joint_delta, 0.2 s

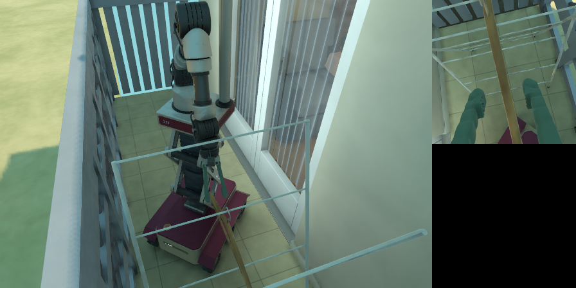R joints -40 37 0 124 -15 -7 10, 438 342 1000, 29 29 -91, 70 -71 -1, 50. Torso joints 337. Camera 1047 640 1807, -69 -34 -64, -44 90 0

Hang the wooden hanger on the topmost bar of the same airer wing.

R490544489474503483496495
